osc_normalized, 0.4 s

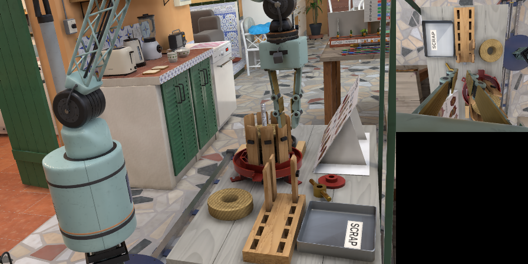R 609 -451 283, 1 -1 -100, -65 76 -1, 28. Base. Camera 13 -1497 690, 27 91 -33, 94 -32 -13

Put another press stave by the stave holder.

[0.213, 0.616, 0.025, 0.004, 0.003, -0.528, 0.68, 0.000, 0.000, 0.000]
